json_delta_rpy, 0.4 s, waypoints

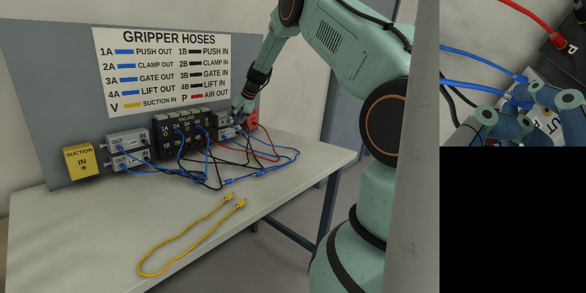R 642 -255 119, 44 9 -89, 88 15 45, 19, tips 0 28 100, 12 2 142, -12 3 142. Base. Camera -83 405 413, 72 -58 -37, -63 -78 -1

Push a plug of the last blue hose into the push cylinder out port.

{"arm": {"position": {"x": 19.1, "y": 10.0, "z": -7.6}, "rotation": {"roll": -0.5, "pitch": -0.2, "yaw": -2.9}, "grip": 0.03, "index": {"index_x": -13.8, "index_y": -1.5, "index_z": -7.4}, "middle": {"middle_x": 13.6, "middle_y": -1.6, "middle_z": -7.7}}, "base": {"forward": -0.1, "left": 0.0, "turn_left": 0.0}}
